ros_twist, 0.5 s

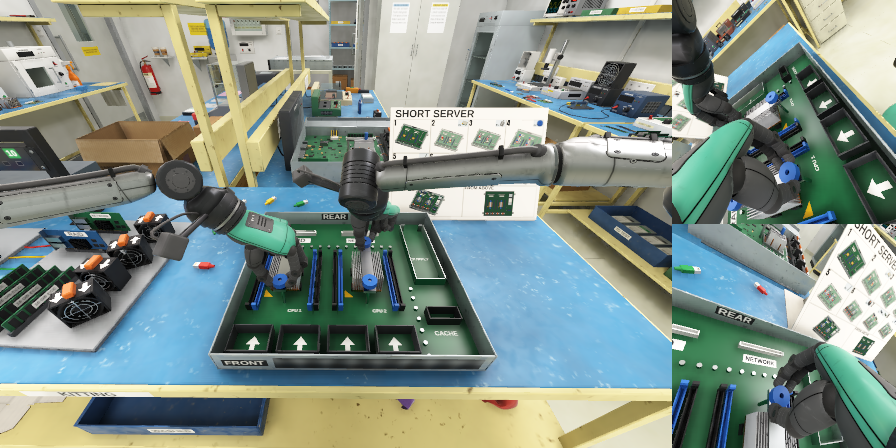R 555 -58 82, 0 1 -100, 91 -42 0, 18, tips 16 30 124, 23 62 125, 6 64 125, -10 42 56, -22 41 51. L 451 101 82, 1 -1 -100, -10 99 -1, 18, tips 16 -29 124, 23 -62 125, 6 -62 125, -10 -42 56, -22 -42 51. Base. Camera 159 1 433, 79 0 -61, 0 -100 0

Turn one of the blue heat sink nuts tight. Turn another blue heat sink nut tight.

right_twist: {linear: {x: 0.002, y: 0.001, z: -0.002}, angular: {x: -0.01, y: 0.00, z: -1.06}}
right_gripper: {position: 0.003}
right_thumb: {thumb_x: -0.001, thumb_y: 0.009, thumb_z: -0.003}
right_index: {index_x: 0.000, index_y: -0.003, index_z: -0.001}
right_middle: {middle_x: 0.001, middle_y: -0.003, middle_z: -0.001}
right_ring: {ring_x: 0.000, ring_y: 0.003, ring_z: -0.002}
right_little: {little_x: -0.001, little_y: 0.002, little_z: 0.000}
left_twist: {linear: {x: 0.000, y: 0.005, z: -0.005}, angular: {x: -0.01, y: -0.01, z: -1.06}}
left_gripper: {position: 0.003}
left_thumb: {thumb_x: 0.000, thumb_y: 0.000, thumb_z: 0.000}
left_index: {index_x: -0.001, index_y: 0.002, index_z: -0.001}
left_middle: {middle_x: 0.000, middle_y: 0.000, middle_z: 0.000}
left_ring: {ring_x: 0.001, ring_y: -0.002, ring_z: -0.001}
left_little: {little_x: 0.000, little_y: 0.000, little_z: 0.000}
cmd_vel: {linear: {x: 0.000, y: 0.000}, angular: {z: 0.000}}
